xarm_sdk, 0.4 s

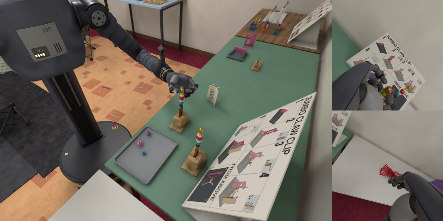R 477 -294 384, 0 0 -100, 100 0 0, 96, tips 15 -12 123, 21 106 124, 4 106 125, -13 107 122, -28 104 102. L 557 304 183, 74 -67 -1, -67 -74 0, 13, tips 17 -27 106, 17 -68 108, 6 -44 74, -10 -40 66, -21 -39 60. Base. Camera 903 -51 584, -56 44 -70, 63 77 -1
right.set_servo_cartesian([476.7, -293.8, 384.4, -179.9, 0.0, 90.0])
right.set_gripper_position(850)
right.move_thumb(15.0, -12.0, 123.1)
right.move_index(21.1, 105.6, 124.2)
right.move_middle(4.0, 106.3, 125.3)
right.move_ring(-12.5, 106.7, 121.6)
right.move_little(-28.1, 104.4, 102.2)
left.set_servo_cartesian([556.8, 303.7, 183.4, -155.2, -89.5, -66.8])
left.set_gripper_position(119)
left.move_thumb(17.0, -27.2, 106.3)
left.move_index(17.3, -67.7, 107.8)
left.move_middle(5.7, -43.6, 74.3)
left.move_ring(-9.5, -40.4, 65.7)
left.move_little(-21.5, -39.3, 59.7)
base.move(0.0, 0.0, 0.0)

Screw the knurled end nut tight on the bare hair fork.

right.set_servo_cartesian([476.9, -294.0, 384.3, -180.0, 0.0, 90.0])
left.set_servo_cartesian([558.6, 306.7, 183.4, -103.6, -89.8, -100.8])
left.set_gripper_position(120)
left.move_thumb(17.0, -26.2, 106.2)
left.move_index(17.1, -67.3, 108.0)
left.move_middle(5.7, -43.7, 74.5)
left.move_ring(-9.6, -40.9, 65.4)
left.move_little(-21.1, -39.3, 59.5)
